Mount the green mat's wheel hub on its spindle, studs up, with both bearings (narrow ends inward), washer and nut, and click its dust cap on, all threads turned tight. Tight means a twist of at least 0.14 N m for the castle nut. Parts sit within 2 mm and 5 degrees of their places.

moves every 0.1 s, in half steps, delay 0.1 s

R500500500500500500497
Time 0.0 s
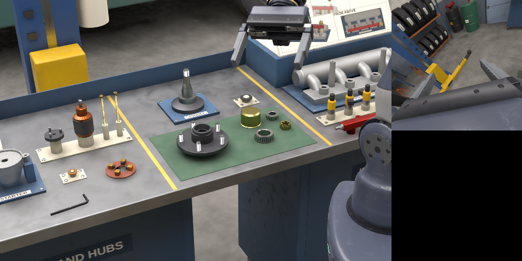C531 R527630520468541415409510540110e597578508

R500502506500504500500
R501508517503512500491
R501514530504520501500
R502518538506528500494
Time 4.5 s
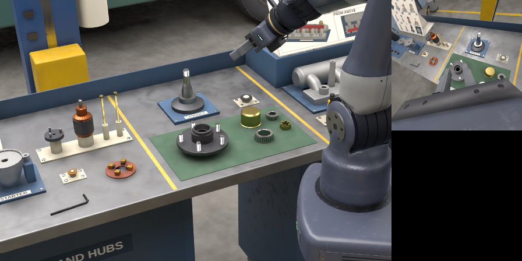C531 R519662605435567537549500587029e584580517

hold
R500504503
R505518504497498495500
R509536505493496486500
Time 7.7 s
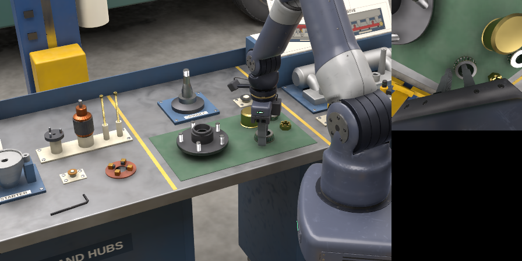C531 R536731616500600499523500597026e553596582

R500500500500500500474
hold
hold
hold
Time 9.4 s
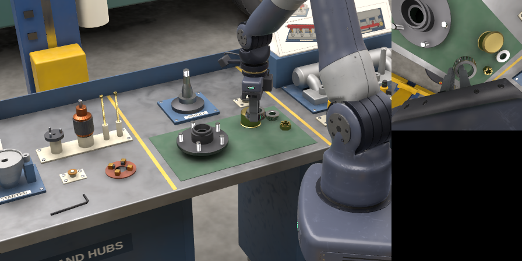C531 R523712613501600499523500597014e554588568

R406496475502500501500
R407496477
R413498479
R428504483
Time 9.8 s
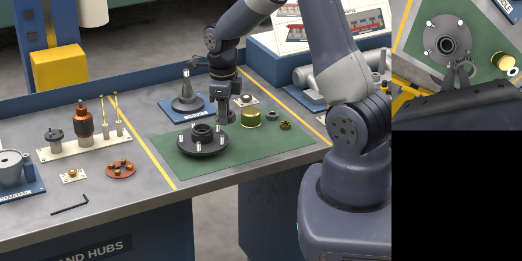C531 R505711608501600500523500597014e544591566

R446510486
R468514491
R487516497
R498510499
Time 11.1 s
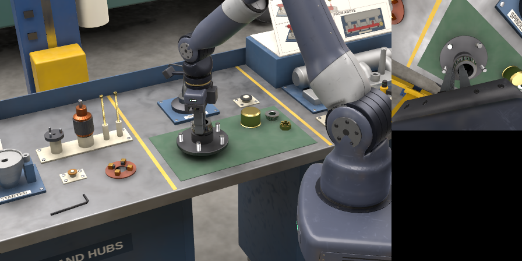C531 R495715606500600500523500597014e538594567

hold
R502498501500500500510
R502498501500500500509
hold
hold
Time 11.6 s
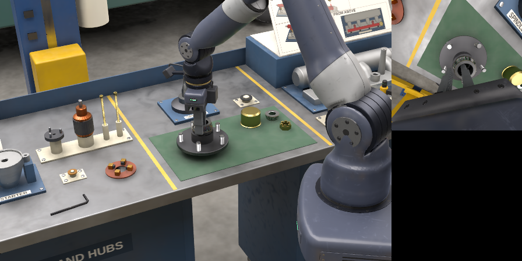C531 R495715606500600500523500597023e538594567

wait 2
R501482498500500503500
R501466498502500507504
R502466501502500510500
R500476503504500514510
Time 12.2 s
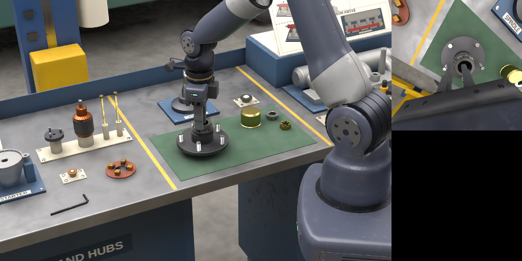C531 R495710606496600501523500597027e542591565

R499486504505500522500
R500490506505500528510
R501492508505500531500
R499494510506500534511
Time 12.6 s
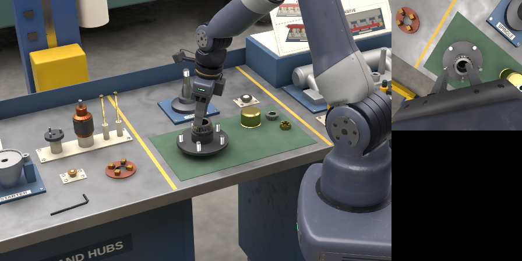C531 R495707607477597505523500597045e548588563

R499492510507498535500
R501492508509500533510
R501492508509500533500
R501494508507500535505
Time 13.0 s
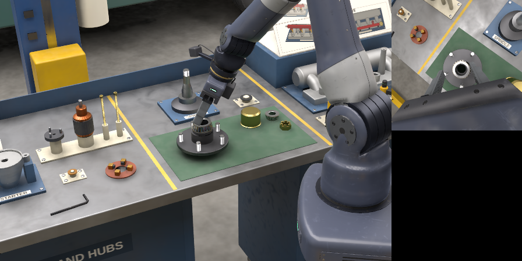C531 R495706610450586511523501597067e554586563

R499498507507500535500
R499504504507500532500
R497506503507500529500
R499506502508500525500
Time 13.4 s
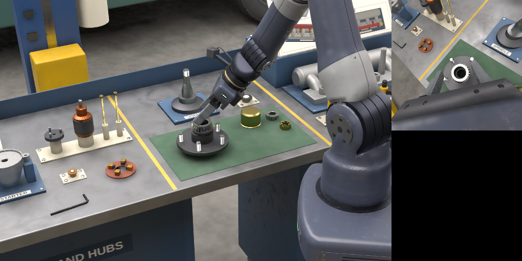C531 R495706611434573515523501597068e555588569

R499506502506500521500
R497504500504500514500
R500502500502500507500
hold
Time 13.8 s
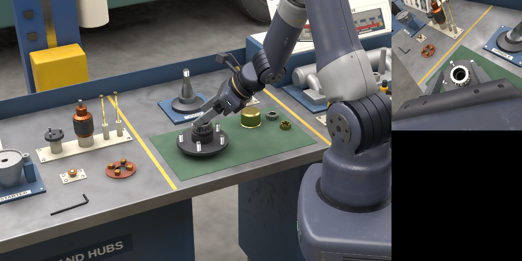C531 R495708611426565518523500597068e554590573

hold
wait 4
R499516502
R499532504
R500536503
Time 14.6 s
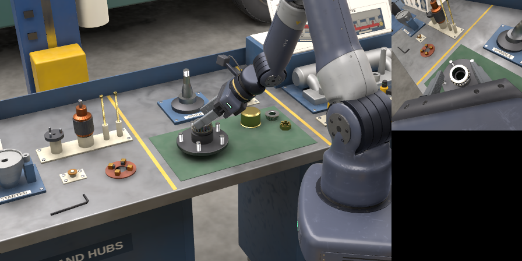C531 R494712612426565518523500597068e552593577

R500530500
R501516498
R501504498
hold
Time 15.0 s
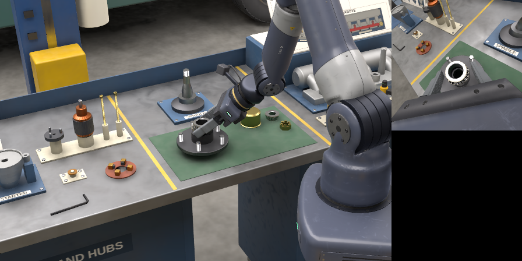C531 R494715612426565518523500597068e550596580

R500500500500498500460
R500500500500498500460
R500500500500500500460
R501498498500502500460
R501498498500500500490
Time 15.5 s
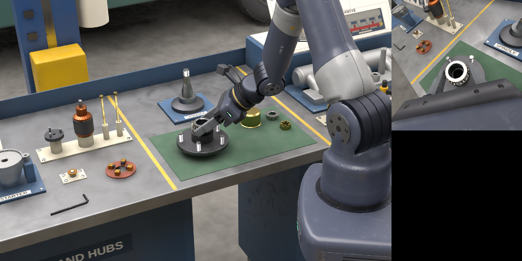C531 R494716612426565517523500597055e550596580

R500498500500500500490
R500498500500500500490
hold
hold
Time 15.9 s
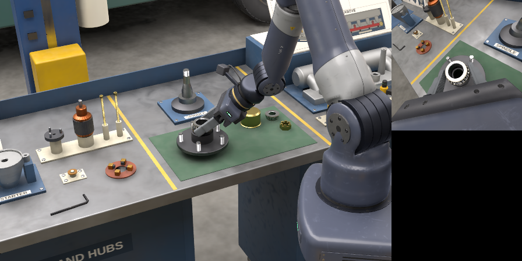C531 R494715612426565517523500597055e550596580

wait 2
R500478506502502501500
R497456516502506501500
R494444532500508500500
R492442550500510500500
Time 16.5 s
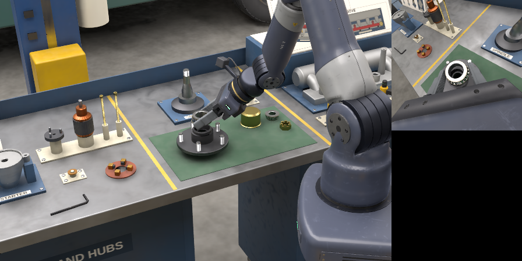C531 R494708616427565520526500596055e553591575

R488456573500512500500
R483468595500512500500
R480476604500512500500
R481476607502512501500
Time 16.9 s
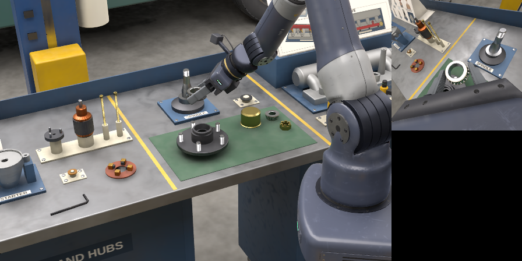C531 R490700635429565526534500594055e554592576

R481476607502512501500
R481476607500514500500
R483480595500512500500
R484486581502510501500
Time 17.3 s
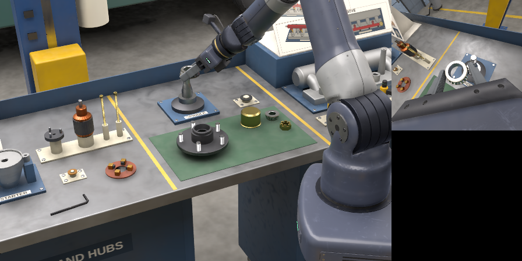C531 R486696660432565533543500590055e552597584

R488496561502508501500
R493504539
R497504519
R500500503500502500500
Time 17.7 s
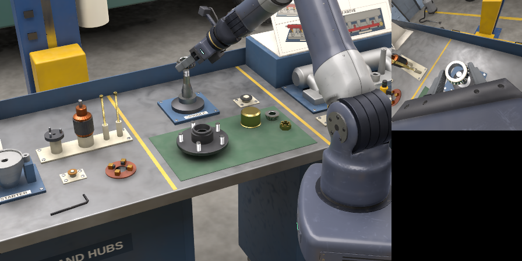C531 R484697667432565535546500589055e551602589

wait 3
R501498498
hold
hold
R501508498
R500526497
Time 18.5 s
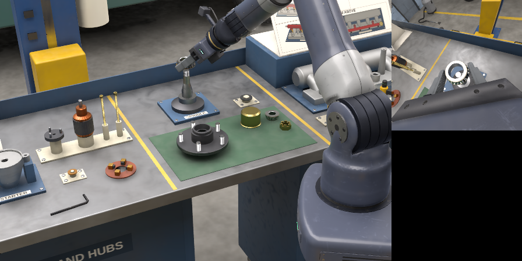C531 R484697667433565535546500589055e550602589

R500544497
R500554497
R501560498
R501560498
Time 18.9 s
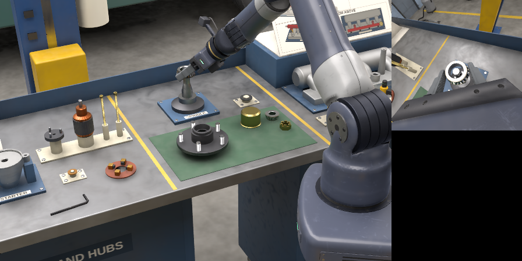C531 R484709667433565535546500589055e548608594

R501550498
R501536498
R501526498
R501522498
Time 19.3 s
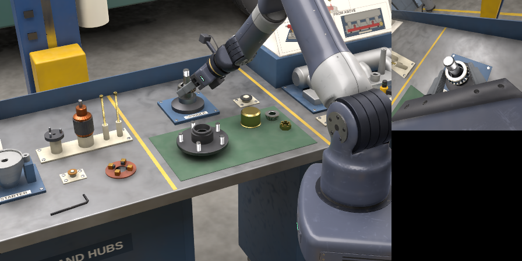C531 R484718667433565535546500589055e546613598

R500516500
hold
hold
hold
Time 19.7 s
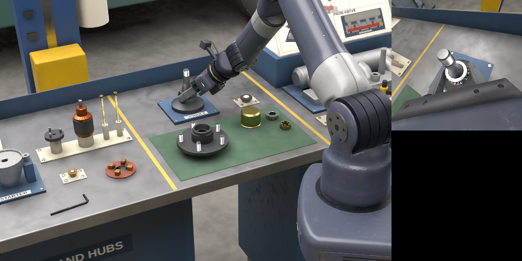C531 R484720667433565535546500589055e546615599

R500498497500500500513
hold
hold
hold
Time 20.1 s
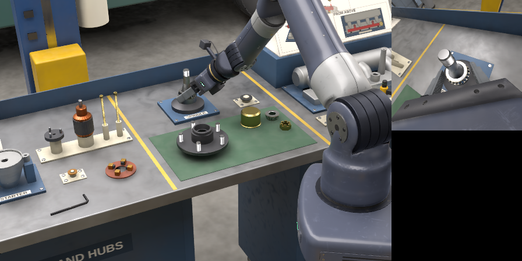C531 R484720667433565535546500589068e545615599

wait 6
R516486490
R532474480
R541464464502496501500
R539466447500492500500
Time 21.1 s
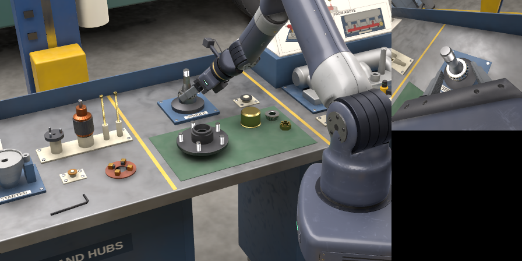C531 R489717664433565535546500589068e549609596

R529472428500486500500
R515482411500478500500
R505488397500474500500
R503488388500472500500
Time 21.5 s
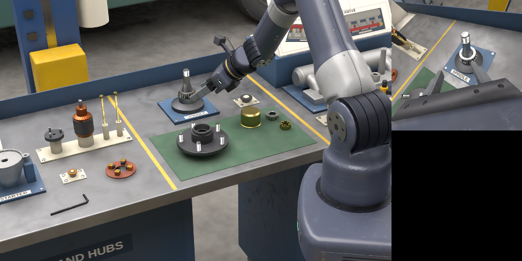C531 R494711647429565526534500594068e553601589

R502488386500470500500
R502490389500470500500
R503494398499474502500
R503498413497478500500
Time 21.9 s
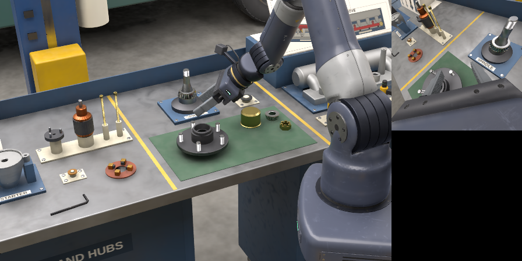C531 R494709623425565511514499599068e554595581

R502504439498484499500
R499508460500490500500
R500508479
hold
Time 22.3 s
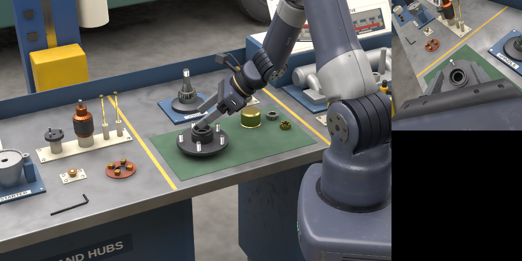C531 R494710611424565504504499600068e554594579

hold
hold
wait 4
R500514500
R500530500
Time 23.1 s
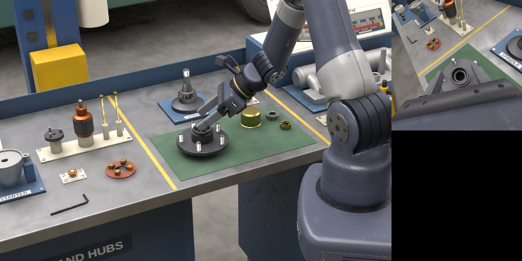C531 R494712611424565503504500600068e553595581

R500538500
R500538500
R500532500
R501526498
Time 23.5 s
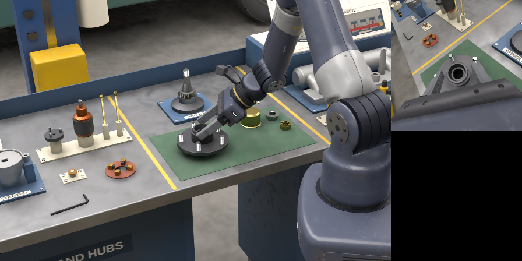C531 R494720611424565503504500600068e550601587

R501514498
hold
hold
R501498498500500500460
R501500498500500500460
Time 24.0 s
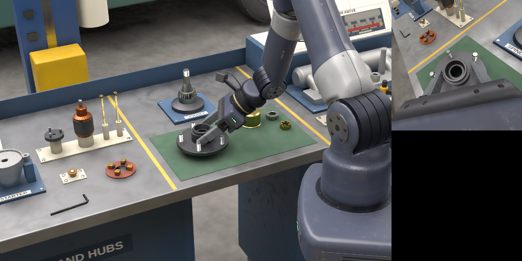C531 R494722611424565503504500600068e549602588

R500500500500500500460
R500500500500500500460
R500498500500500500490
R500498500500500500490
R500498500500500500490
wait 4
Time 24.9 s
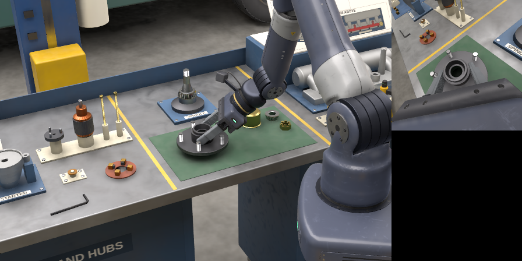C531 R494722611424565503504500600058e549602588

R500498500500492500507
R500498500500484500500
R501498498500478500500
R501500498500476500500
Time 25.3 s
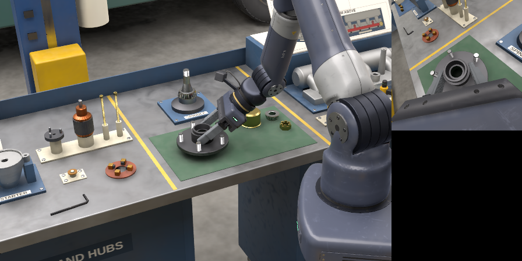C531 R494721611424565494492500600058e550603590

R501500498500480500500
R503500500500486500507
R503500500500492500500
R503500500500496500507
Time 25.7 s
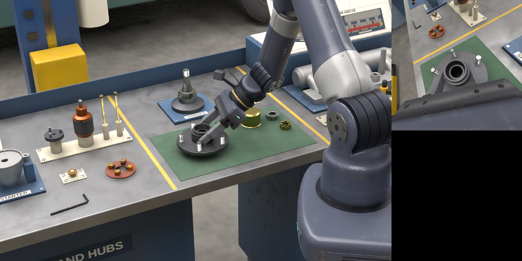C531 R494722611425565487483500599057e550604591

hold
hold
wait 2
R502500501500500500490
hold
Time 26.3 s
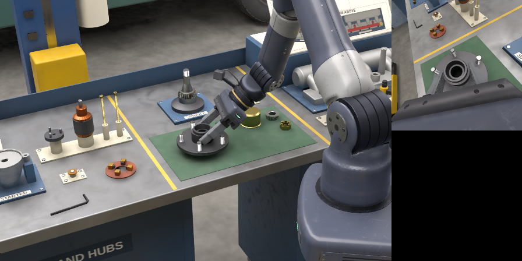C531 R494722611425565486482500598057e550604591

hold
R502490501500502500500
R500478503500504500500
R500456506502506501500
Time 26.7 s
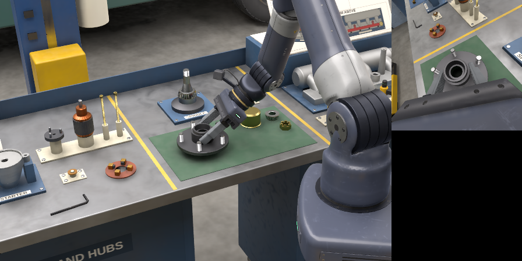C531 R494721611425565487484500599057e551603590

R499438507502508501500
R502420513500510503500
R501414517500512503500
R500416528500516503500
